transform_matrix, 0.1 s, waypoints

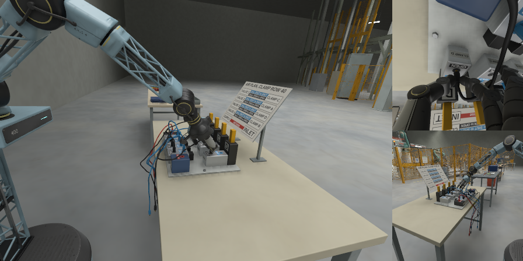R 947 -97 961, 52 26 -81, -30 95 11, 5, tips 0 -15 174, 30 96 176, 0 13 178, -30 95 176. Base. Camera 681 -839 1309, 24 92 -32, 97 -23 5
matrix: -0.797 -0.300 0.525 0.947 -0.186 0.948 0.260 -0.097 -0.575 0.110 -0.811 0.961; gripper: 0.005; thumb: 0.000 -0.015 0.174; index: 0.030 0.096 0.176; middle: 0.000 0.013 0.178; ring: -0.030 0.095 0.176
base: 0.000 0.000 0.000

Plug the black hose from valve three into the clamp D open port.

matrix: -0.801 -0.299 0.518 0.947 -0.187 0.948 0.258 -0.096 -0.568 0.110 -0.816 0.957; gripper: 0.000; thumb: 0.000 0.014 0.158; middle: 0.000 -0.034 0.146
